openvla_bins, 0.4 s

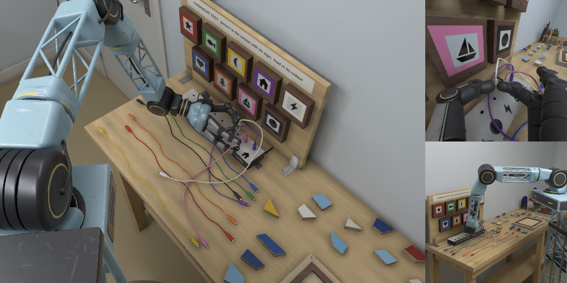R 86 -58 1370, 95 30 6, -20 78 -59, 3, tips 0 -15 159, 30 93 177, 0 12 163, -30 93 177. Base. Camera 1156, 0 -60 -80

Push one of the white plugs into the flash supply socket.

127 135 137 128 127 116 0 128 128 128 128 129 127 128 128 128 128 128 128 128 128 128
